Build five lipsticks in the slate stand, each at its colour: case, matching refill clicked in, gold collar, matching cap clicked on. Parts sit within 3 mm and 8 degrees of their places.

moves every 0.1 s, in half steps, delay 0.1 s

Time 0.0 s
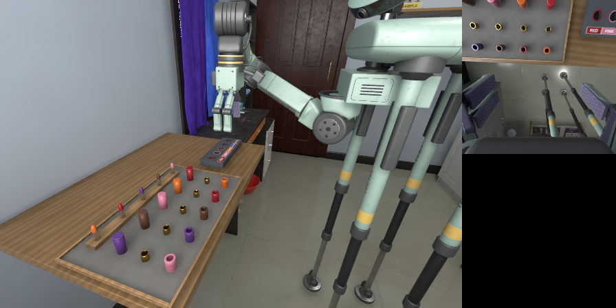C524 R504543395500600500529500596120e526517476

hold
B501503500
B505510500
B510519500
B515527500
B517532500
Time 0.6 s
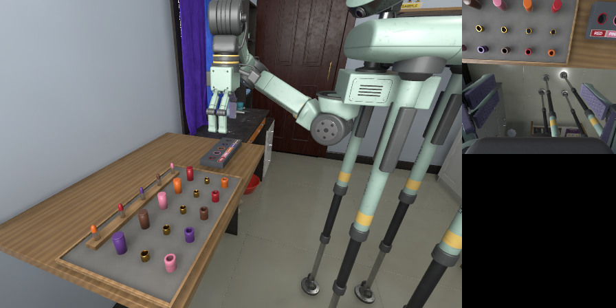C524 R500543391500600500529500596120e523517473

B518535500
B517533500
B515528500
B511520500
B505510500
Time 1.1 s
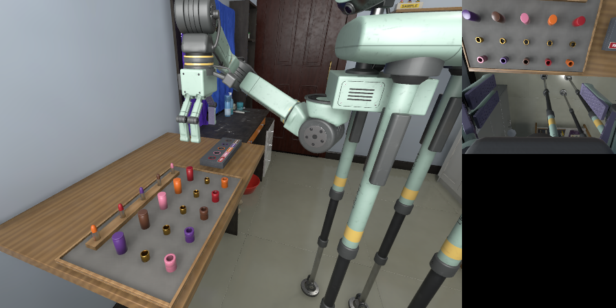C524 R486543377500600500529500596120e509517459

hold
hold
hold
hold
hold
hold
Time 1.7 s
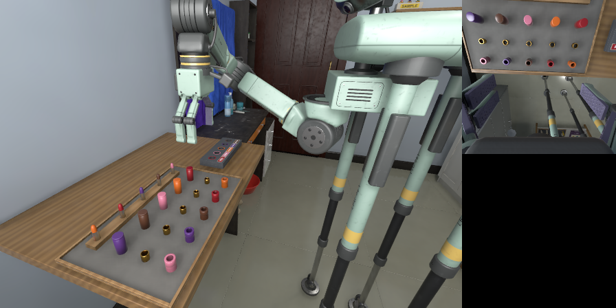C524 R485543376500600500529500596120e507517457

R504510506500500500460
R510526510500502500460
R513546515500502500460
R517564517500502500460
R517580519500502500460e512536537
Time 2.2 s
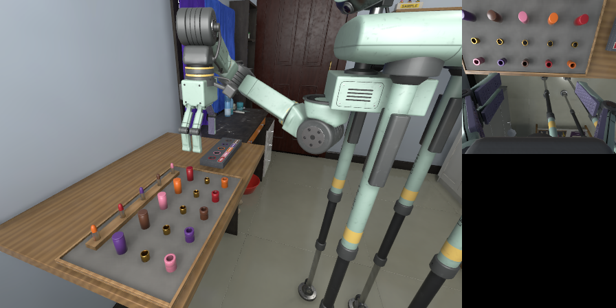C524 R487550378500600500529500596105e508520460

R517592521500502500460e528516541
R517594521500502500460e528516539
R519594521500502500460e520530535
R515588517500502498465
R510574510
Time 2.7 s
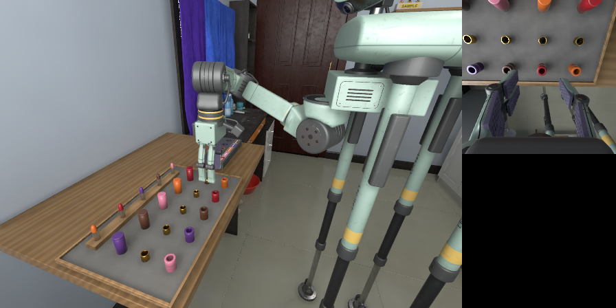C524 R492576384500600500531500595059e513527470

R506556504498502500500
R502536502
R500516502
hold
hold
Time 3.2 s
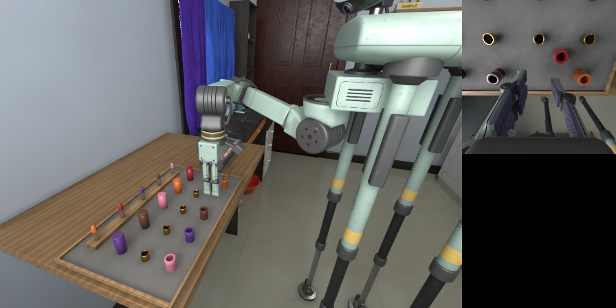C524 R493587385500600500533500595038e513534473

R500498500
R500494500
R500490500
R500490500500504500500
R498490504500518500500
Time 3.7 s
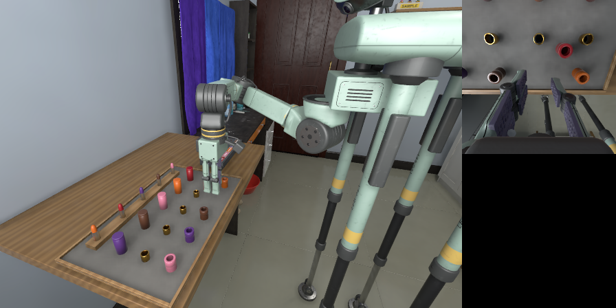C524 R493585385500600500533500594038e513533473

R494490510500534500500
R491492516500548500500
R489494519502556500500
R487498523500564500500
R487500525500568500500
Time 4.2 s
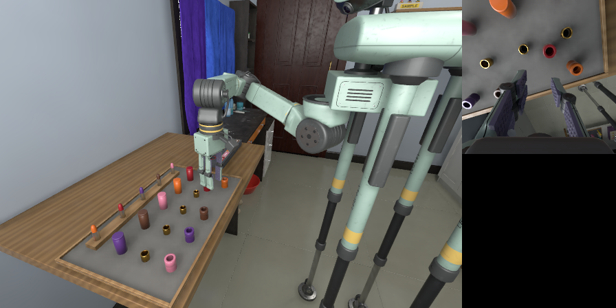C524 R491583389500600500567500574038e517529474

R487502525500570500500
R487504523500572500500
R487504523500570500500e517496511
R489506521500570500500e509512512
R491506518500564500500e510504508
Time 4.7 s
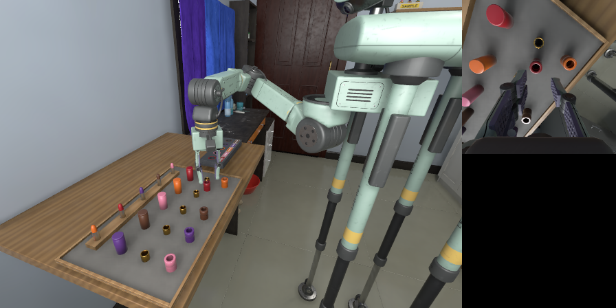C524 R487584395500600500599500516038e524524478

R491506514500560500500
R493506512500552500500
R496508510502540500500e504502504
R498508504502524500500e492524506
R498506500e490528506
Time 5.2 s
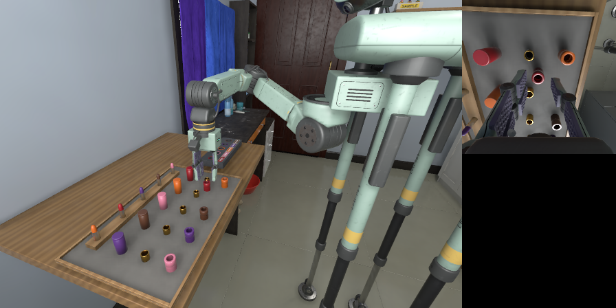C524 R486586399500600500595500468038e526524479

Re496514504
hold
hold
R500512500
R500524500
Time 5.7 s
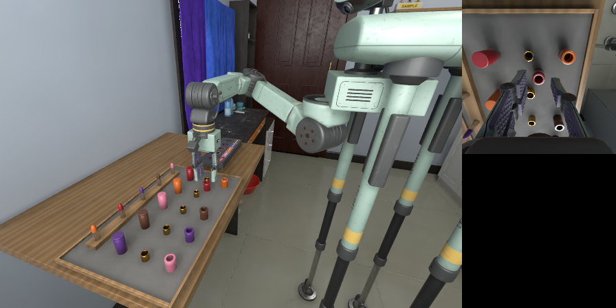C524 R485587399500600500594500467038e525528480

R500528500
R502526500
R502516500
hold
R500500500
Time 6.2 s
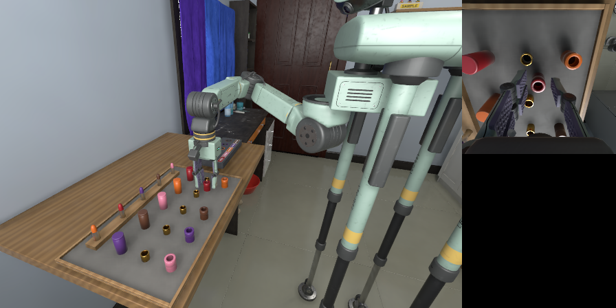C524 R486592399500600500594500467038e524530480

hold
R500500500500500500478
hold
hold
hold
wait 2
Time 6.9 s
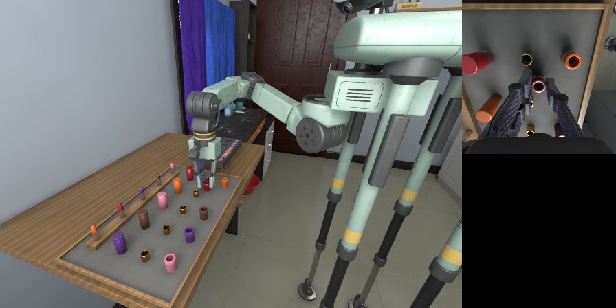C524 R486592399500600500594500467021e524530480

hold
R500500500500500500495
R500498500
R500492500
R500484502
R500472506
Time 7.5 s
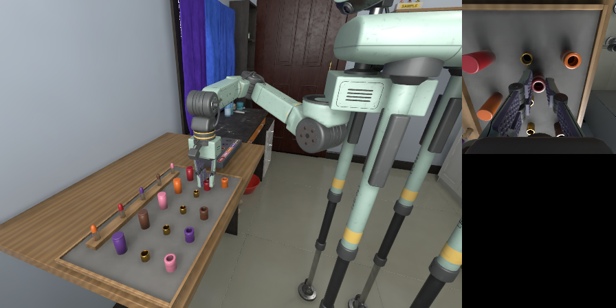C524 R486591399500600500594500467020e524529480

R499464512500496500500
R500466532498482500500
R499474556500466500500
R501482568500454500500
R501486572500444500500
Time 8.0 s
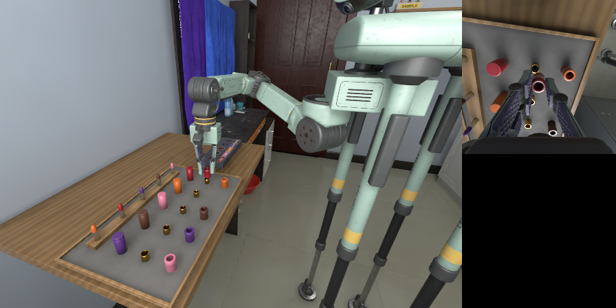C524 R485583408500600500599500485020e530529484

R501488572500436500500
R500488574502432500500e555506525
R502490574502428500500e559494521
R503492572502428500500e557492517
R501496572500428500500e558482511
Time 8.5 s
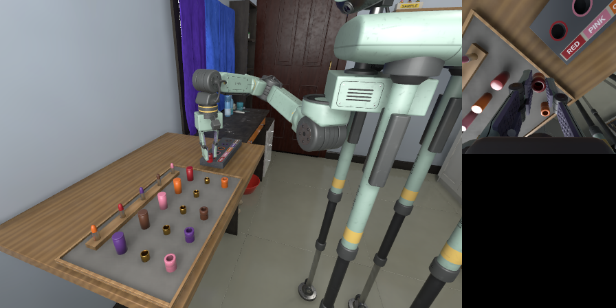C524 R486580430500600500586501551020e548535493

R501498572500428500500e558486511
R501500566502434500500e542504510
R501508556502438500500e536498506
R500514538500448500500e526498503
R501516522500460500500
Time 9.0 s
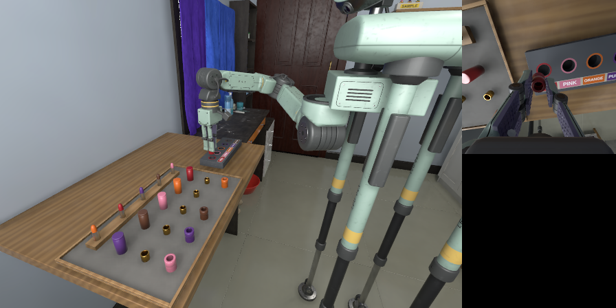C524 R486581445500600500546500589020e559533496

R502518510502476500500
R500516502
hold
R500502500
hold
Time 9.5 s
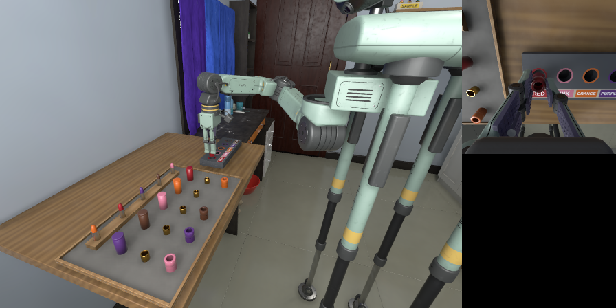C524 R486584447500600500533500595020e560536496

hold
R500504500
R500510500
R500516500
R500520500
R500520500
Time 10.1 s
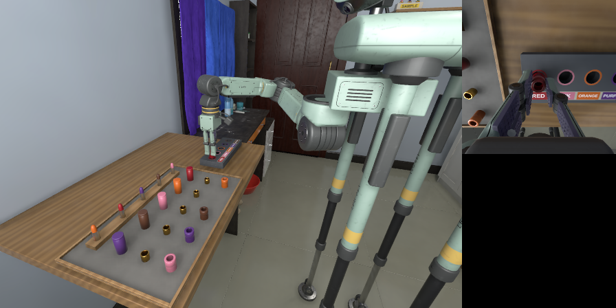C524 R486588447500600500533500594020e561538497

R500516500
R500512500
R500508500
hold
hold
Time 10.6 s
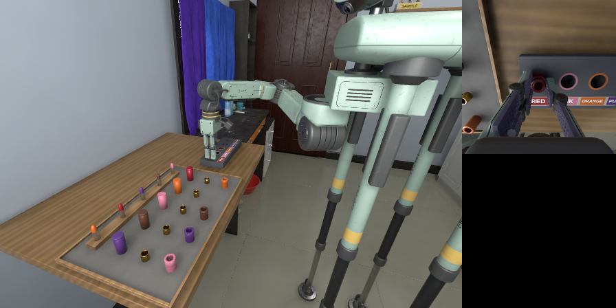C524 R486590447500600500533500594020e561539497

hold
R500500500500500500517
hold
hold
hold
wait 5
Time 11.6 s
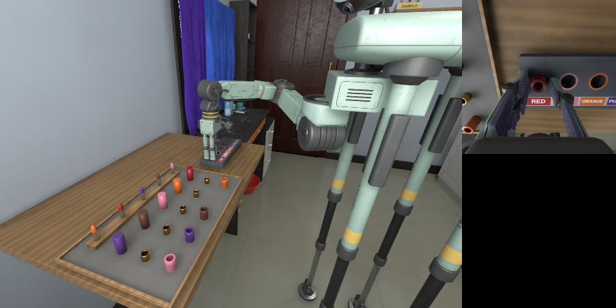C524 R486590447500600500533500594038e561539497

hold
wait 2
R500486498
R500468498
R499448488
R497438472
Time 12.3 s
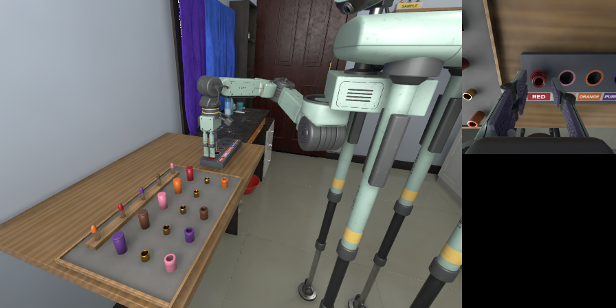C524 R486586447500600500533500594038e561537497

R493450440
R488472409
R487490397
R487496393
R489502393e422470460
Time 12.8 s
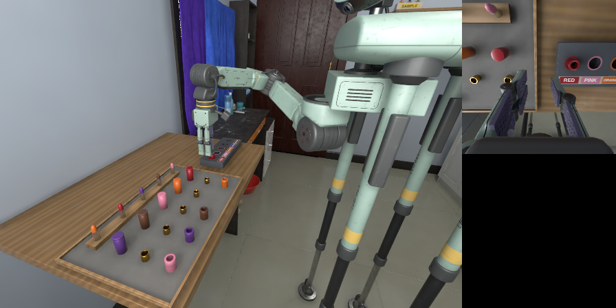C524 R484577426500600501533499594038e548528491

R489504395e424472456
R489504393e422476450
R487504395e421486446
R487506393e409512442
R487508393e411518438
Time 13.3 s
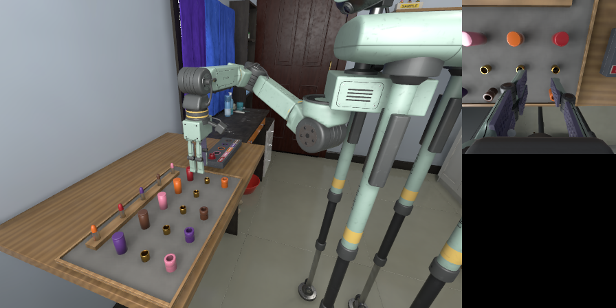C524 R480578394500600501533499594038e520523475

R489508393
R489506395
R489506397
R487508397
R487510395e438526413
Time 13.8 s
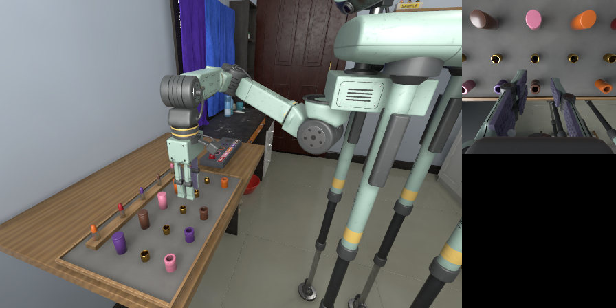C524 R477580365501600501533499594038e501521452

R487510395e440536409
R487512397
R489512399
R491514403
R490516415
